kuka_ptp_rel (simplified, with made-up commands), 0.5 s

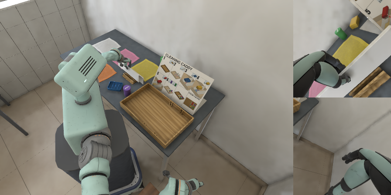R joints -41 94 33 126 81 -53 53, 365 -425 1003, 0 0 -100, 100 0 0, 81, tips 13 -10 103, 18 89 104, 3 90 105. L joints -23 56 27 120 68 -82 55, 329 524 929, 0 0 -100, -91 -42 0, 2, tips 13 -32 104, 19 -46 105, 3 -47 105. Torso joints 288. Base. Camera 133 -517 1858, 20 59 -78, 95 -32 0

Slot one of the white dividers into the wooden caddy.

L: PTP_REL {A1 -1.23, A2 4.33, A3 4.39, A4 1.94, A5 6.21, A6 -3.64, A7 3.30}
L: GRIP(0.0)
